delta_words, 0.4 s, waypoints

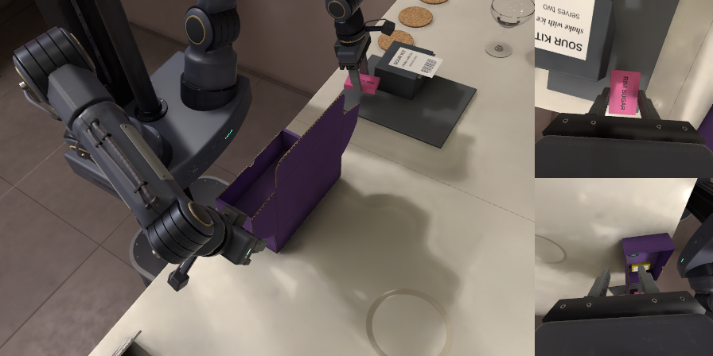R -110 756 451, 28 85 45, -79 -5 61, 50. L 151 869 959, 19 98 -9, -39 -1 -92, 49. Base. Camera 940, -8 79 61, 100 10 0

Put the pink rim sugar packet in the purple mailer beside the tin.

R right 0 L left 36 up 57 near 40 cw 4 close 10 B500500500
